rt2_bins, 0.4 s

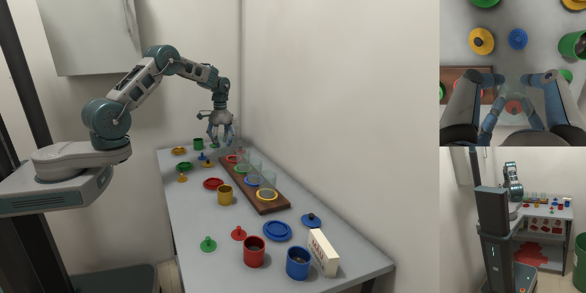R 621 270 74, 0 0 -100, 59 81 0, 49, tips 0 -33 157, 33 0 157, 0 34 157, -34 0 157. Camera 453 -749 486, 14 91 -39, 99 -17 -3

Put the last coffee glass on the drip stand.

0 148 72 147 128 128 128 201 128 128 128 128 128 128 128 128 128 128 128 128
